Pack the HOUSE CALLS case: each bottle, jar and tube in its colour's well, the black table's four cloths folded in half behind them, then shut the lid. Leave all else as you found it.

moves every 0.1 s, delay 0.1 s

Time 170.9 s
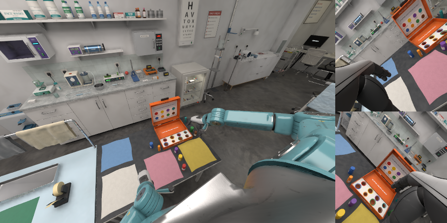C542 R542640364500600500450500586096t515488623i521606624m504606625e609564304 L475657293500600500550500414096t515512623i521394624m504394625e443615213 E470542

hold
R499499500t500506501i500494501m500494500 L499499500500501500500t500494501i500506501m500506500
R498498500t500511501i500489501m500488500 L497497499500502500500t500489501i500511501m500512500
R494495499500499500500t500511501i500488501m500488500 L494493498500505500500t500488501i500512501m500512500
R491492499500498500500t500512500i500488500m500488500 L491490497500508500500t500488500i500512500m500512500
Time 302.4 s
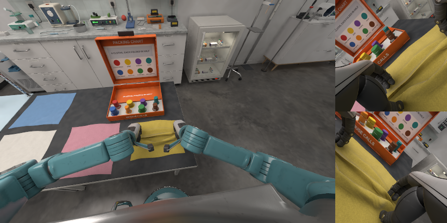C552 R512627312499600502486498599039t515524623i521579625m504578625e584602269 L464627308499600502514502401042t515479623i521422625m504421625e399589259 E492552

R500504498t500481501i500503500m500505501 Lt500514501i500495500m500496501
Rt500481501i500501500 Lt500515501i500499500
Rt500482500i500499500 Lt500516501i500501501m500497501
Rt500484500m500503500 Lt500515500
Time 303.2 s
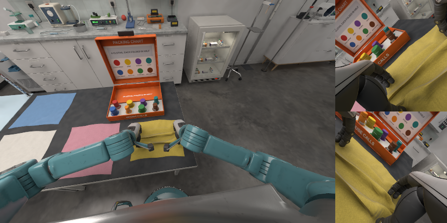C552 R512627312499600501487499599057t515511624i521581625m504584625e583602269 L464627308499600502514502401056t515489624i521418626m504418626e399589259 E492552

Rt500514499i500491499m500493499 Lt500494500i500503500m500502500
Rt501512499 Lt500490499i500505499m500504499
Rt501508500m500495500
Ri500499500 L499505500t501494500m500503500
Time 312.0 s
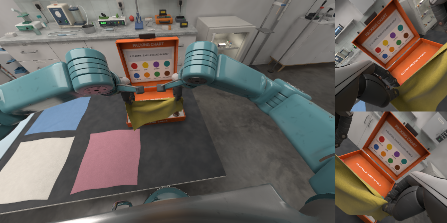C552 R509579333501600500486500599000t516541623i521555625m504555625e581557308 L462580326499600500514500401000t519453621i527444625m504449623e397549283 E492552

R494500542e495491504 L494500541e507498505
R494501541 L494501541e509498506
R494500541 L495501541e511500507
R494500541 L495500542e515503508
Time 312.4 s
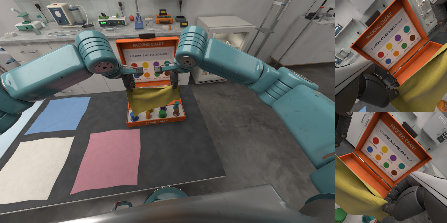C552 R506579350501600499486501599000t516541623i521555625m504555625e578551310 L459579344500600499514499401000t519453621i527444625m504449624e400547285 E492552

R494501541e484501503 L494501541
R495505539e481503503 L495505539
R495510535 L495510535
R496514527 L497514527
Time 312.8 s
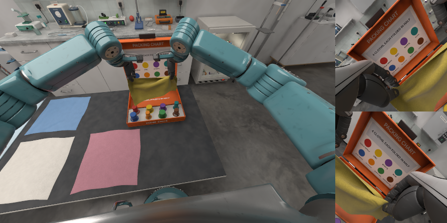C552 R504579367500600499486501599000t516541623i521555625m504555625e571550312 L457579361500600499514499401000t519453621i527444625m504449624e407547289 E492552

R497517518 L498517517
R498515510 L499515510501500500500
R499510505 L499511505
R500506502 L500505502
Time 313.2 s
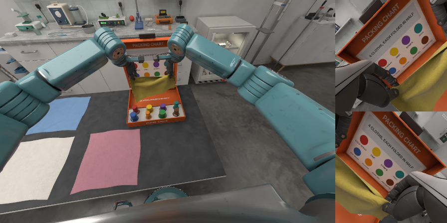C552 R503585376500600500486501599000t516541623i521555625m504555625e566551312 L456585369500600499514499401000t519453621i527444625m504449624e411549291 E492552

hold
hold
hold
hold
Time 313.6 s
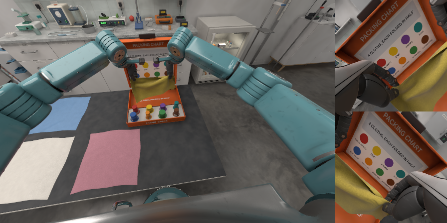C552 R503586377500600500486500599000t516541623i521555625m504555625e566552312 L456586370500600500514500401000t519453621i527444625m504449624e412549291 E492552

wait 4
R500501500 L500502500
R500503499 L500504500
R500507499 L500507500
R500510500 L500510500
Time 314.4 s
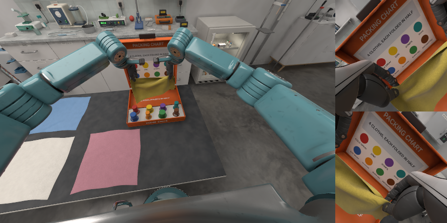C552 R503587376500600500486500599000t516541623i521555625m504555625e566553312 L456587370500600500514500401000t519453621i527444625m504449624e412550291 E492552

R500513500 L499514499
R500516499500500501500 L500516499
R499518498 L500517499
R500517497 L501517497
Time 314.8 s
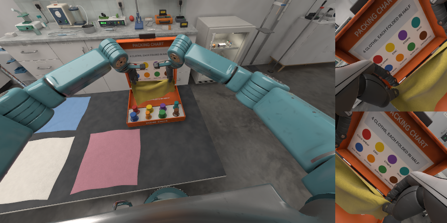C552 R503592376500600500486500599000t516541623i521555625m504555625e567556311 L456592370500600500514500401000t519453621i527444625m504449624e412553290 E492552

R501515494 L501515494
R502512490 L501512490
R502510487 L501510487
R502509485 L502509485e490504494
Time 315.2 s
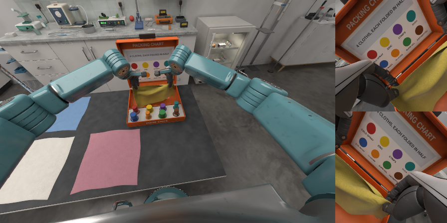C552 R503599374499600500486500599000t516541623i521555625m504555625e568560310 L456599367500600500514500401000t519453621i527444625m504449624e410556288 E492552

R502509485 L502510485
R502510487e509504497 L502509487
R501510491 L501510490
R501509494 L501510494
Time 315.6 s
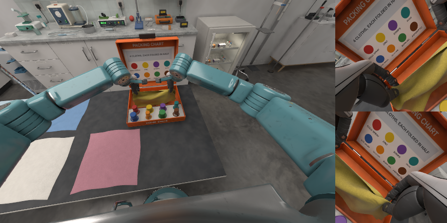C552 R504603368499600500486500599000t516541623i521555625m504555625e572562308 L457603361500600500514500401000t519453621i527444625m504449624e407558286 E492552

R501508496 L501508497
R501505498 L500504499
hold
hold
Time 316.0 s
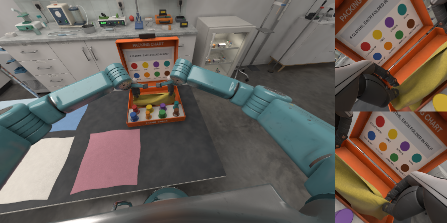C552 R504606366500600500486500599000t516541623i521555625m504555625e573564308 L457606359500600500514500401000t519453621i527444625m504449624e406560285 E492552

hold
R499500502 L500501501
R499500504 L500501503
R499501506 L499501506
R499501508 L499501508
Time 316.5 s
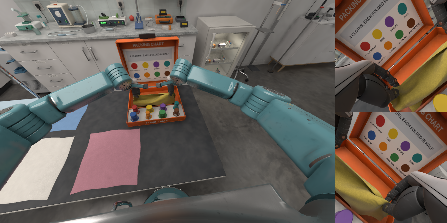C552 R504606366500600500486500599000t516541623i521555625m504555625e573564308 L457606360500600500514500401000t519453621i527444625m504449624e407560285 E492552

R499502512 L499501512
R498502515 L498502515
R498503516 L497503516
R498505515 L498505515
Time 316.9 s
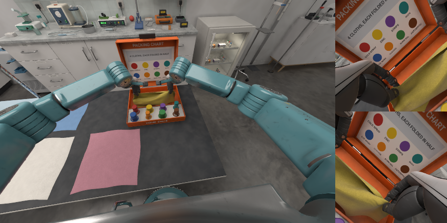C552 R503607371500600500486500599000t516541623i521555625m504555625e570563309 L456607365500600500514500401000t519453621i527444625m504449624e409560287 E492552

R498507514 L498507514
R498508514501500499500 L498508513
R498508514 L498509513
R498509514 L498509513
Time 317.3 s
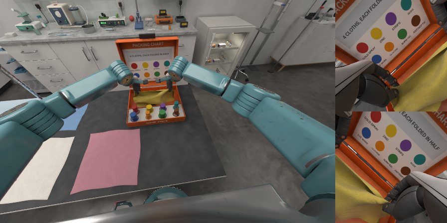C552 R502609377500600500486500599000t516541623i521555625m504555625e565563309 L455610371500600500514500401000t519453621i527444625m504449624e414560289 E492552

R498510513 L499510513
R498511512 L499510512
R498512511 L498511511
R499512510 L499512510
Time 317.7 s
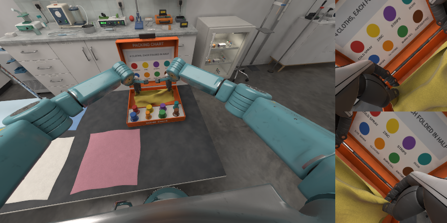C552 R502614383500600500486500599000t516541623i521555625m504555625e559563309 L455614376500600500514500401000t519453621i527444625m504449624e419561290 E492552

R499511508 L499511508
R499508506 L499509506
R500505504 L499506504
R500503503 L500503503
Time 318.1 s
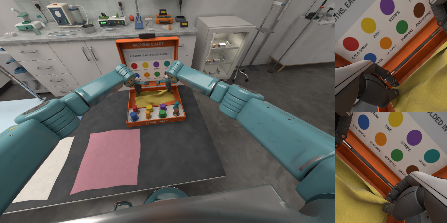C552 R501618387500600500486500599000t516541623i521555625m504555625e555564309 L454618380500600500514500401000t519453621i527444625m504449624e424562291 E492552

hold
R500501500
hold
hold
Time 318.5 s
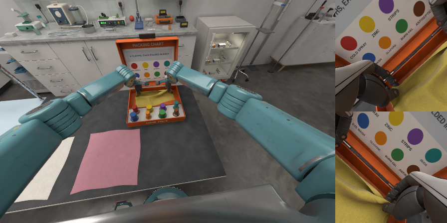C552 R501619387500600500486500599000t516541623i521555625m504555625e554564309 L454619381500600500514500401000t519453621i527444625m504449624e425562291 E492552

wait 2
R500499499 L500499499
R500497498 L500498498
R501495496 L500496496
R501493494 L501493494
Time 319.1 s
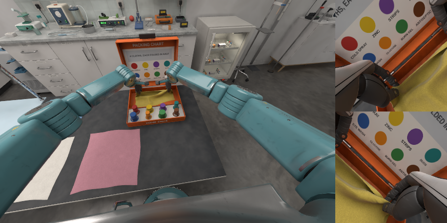C552 R501618387501600500486500599000t516541623i521555625m504555625e554564309 L454619380500600500514500401000t519453621i527444625m504449624e424562291 E492552

R501490492 L501490492500500499500e487495498
R501488491499500501500 L501487490
R501486490 L501486489
R502487489e514495502 L502487489
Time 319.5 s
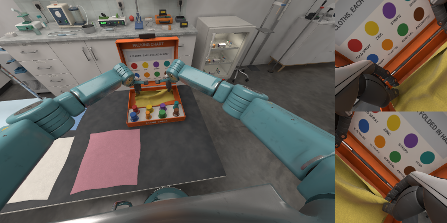C552 R501615384500600500486500599000t516541623i521555625m504555625e559564309 L455615377500600500514500401000t519453621i527444625m504449624e419561290 E492552

R502487489 L502487489
R502488488 L501488489
R502489487 L501490487
R502491486 L502492486
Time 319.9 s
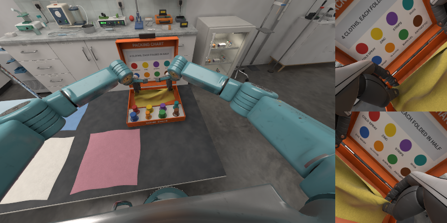C552 R502609379500600500486500599000t516541623i521555625m504555625e564562310 L455609372501600500514500401000t519453621i527444625m504449624e414559289 E492552

R503492486 L502492485
R502493485 L502492485
R502493485 L502493485
R502494485 L503494484
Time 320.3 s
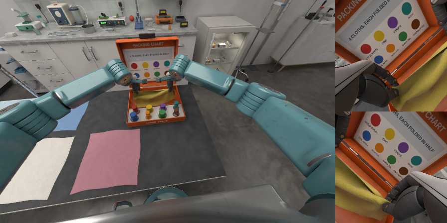C552 R503605373499600500486500599000t516541623i521555625m504555625e569562309 L456605366501600500514500401000t519453621i527444625m504449624e409559287 E492552

R503496484 L502496484
R502499484 L502500484
R502504487 L502504487
R501508491 L501507491
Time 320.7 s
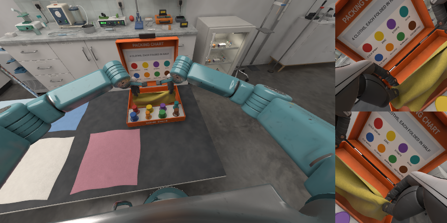C552 R504604366499600500486500599000t516541623i521555625m504555625e573563308 L457604359501600500514500401000t519453621i527444625m504449624e406560285 E492552

R501509495 L501510495e498501498
R500509498 L500510498
R500508500 L500507500
R500506500 L500505500
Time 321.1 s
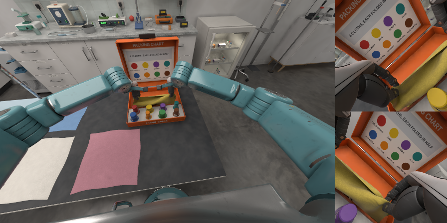C552 R505607364500600500486500599000t516541623i521555625m504555625e574565307 L457607357501600500514500401000t519453621i527444625m504449624e405561284 E492552

R500502500
hold
hold
R500500501 L500500502
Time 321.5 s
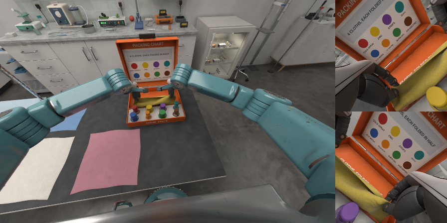C552 R505609364500600500486500599000t516541623i521555625m504555625e574566307 L457609357501600500514500401000t519453621i527444625m504449624e405562284 E492552

R500501503 L500501503
R499502505 L499502505
R499502507 L499503507
R498503510 L499503510
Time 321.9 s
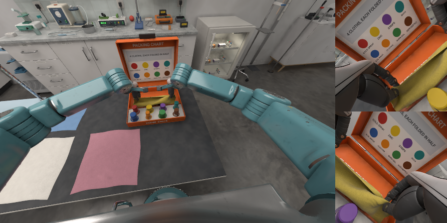C552 R504609365500600500486500599000t516541623i521555625m504555625e574566307 L457609358500600500514500401000t519453621i527444625m504449624e405562284 E492552

R498504513 L498504513
R498506513 L498505514501500501500
R498506512 L498506513
R499507512 L498506512
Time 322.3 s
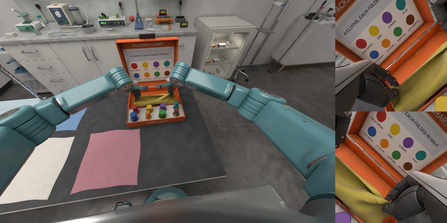C552 R504611369500600499486500599000t516541623i521555625m504555625e571566307 L457611363500600500514500401000t519453621i527444625m504449624e408562286 E492552

R499507512 L498507512
R498508512 L499508512
R498508512501500499500 L498508512
R499508511e491497502 L499508511
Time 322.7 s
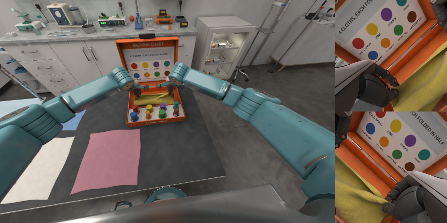C552 R503614375500600499486501599000t516541623i521555625m504555625e567566308 L456614368500600500514500401000t519453621i527444625m504449624e412563287 E492552

R499509511 L498508511
R498509511 L499509511
R498509510 L498509511
R499508509 L499508509
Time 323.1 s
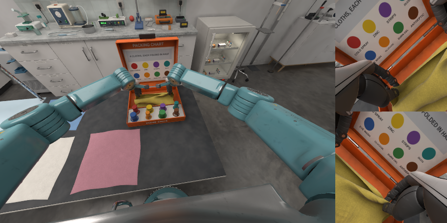C552 R502618379501600500486500599000t516541623i521555625m504555625e562566308 L455618373500600500514500401000t519453621i527444625m504449624e416563289 E492552

R499506507 L499506507
R499504505 L499504504
R499502503 L499503503
R500501501
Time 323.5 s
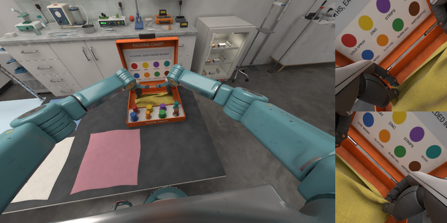C552 R502620383500600500486500599000t516541623i521555625m504555625e559566308 L455620376500600501514501401000t519453621i527444625m504449624e420564289 E492552

hold
hold
hold
R500496499 L500496499
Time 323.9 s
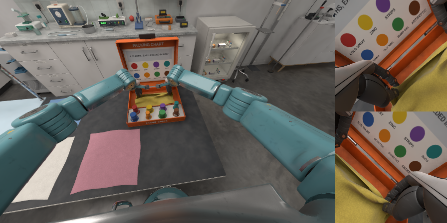C552 R502621383500600500486500599000t516541623i521555625m504555625e559566308 L455621376500600501514501401000t519453621i527444625m504449624e420564289 E492552

R500492498 L500491498
R501484496 L500484496
R501476495499500501500 L501477494499500500500
R501466493 L501467493e488484502
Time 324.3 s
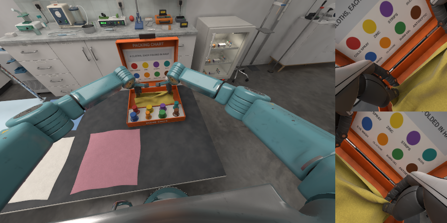C552 R502616382500600500486500599000t516541623i521555625m504555625e560565309 L455616375500600501514501401000t519453621i527444625m504449624e418563289 E492552

R501460492 L501460492e487480502
R501457493 L501456492
R501456494 L501455494
R501456495e505477506 L501456496
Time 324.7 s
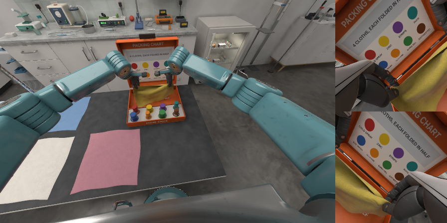C552 R502599379499600500486500599000t516541623i521555625m504555625e565559311 L455599372500600500514500401000t519453621i527444625m504449624e413556290 E492552

R501456495 L501457495
R502462490 L501462490
R503470483 L502470483
R504483472 L504483471e484493494
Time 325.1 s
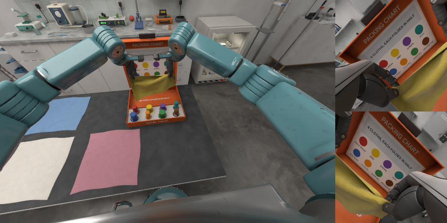C552 R503582375499600500486500599000t516541623i521555625m504555625e567551312 L456582368500600500514500401000t519453621i527444625m504449624e411548291 E492552

R505494462 L505493462
R506499457 L505499457
R506500456 L506500456499500499500
R507501456 L507501456
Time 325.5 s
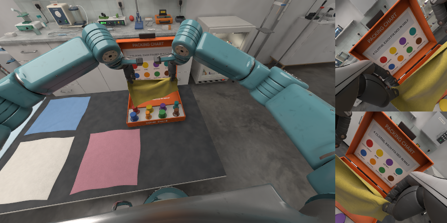C552 R505578359499600500486499599000t516541623i521555625m504555625e574551311 L458578352500600501514501401000t519453621i527444625m504449624e404547287 E492552

R506501456e514503495 L507501456
R506501456e512502496 L506501455
R506502456e510502496 L506502456i492520491
R506508459e510499497 L506508459
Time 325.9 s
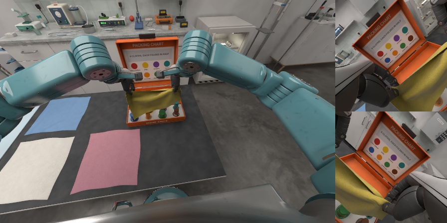C552 R508579340499600500486499599000t516541623i521555625m504555625e581554309 L461578334500600501514501401000t519453621i527444625m504449624e398549283 E492552

R505515463e511492498 L505515463
R504526468e510497498 L505526468
R504532473e507509495 L504531473t500478489
R503530478e504515495 L503530478
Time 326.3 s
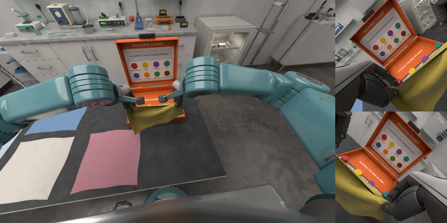C552 R510586325499600500486500599000t516541623i521555625m504555625e585552308 L463586319501600500514500401000t519453621i528444626m504449624e396554281 E492552

R502524483e502513495 L502524483
R501516488 L502517489m501507497
R501510493 L501510493i492520491
R501505497 L501505497m501508496
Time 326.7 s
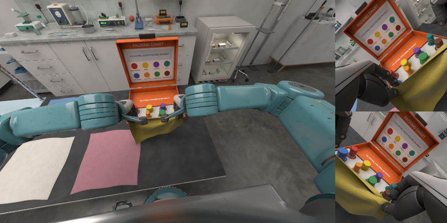C552 R511595319499600500486500599000t516541623i521555625m504555625e586558306 L464595312500600500514500401000t519453622i527444626m504449624e395560278 E492552

Li494522490
L500500500t502478488
Li499525489
Li501525489 B499499500
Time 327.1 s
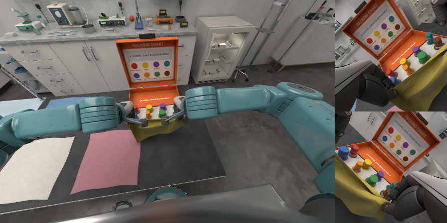C552 R511596318500600500486500599000t516541623i521555625m504555625e587559305 L464596312501600500514500401000t517453622i518441627m504449624e395561278 E492552

B494494500
Lt500477488 B483485500
B472475500
L502498498500500501500 B464467500
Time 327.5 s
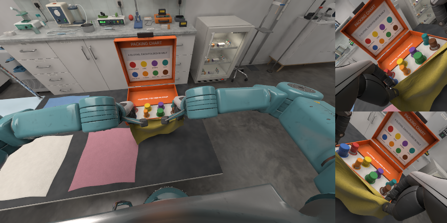C552 R511596318500600499486501599000t516541623i521555625m504555625e586559306 L464596312501600499514499401000t519453622i521441627m504451623e394561278 E492552

B462465500
B466468500
B474476500
L499501501 B486487500
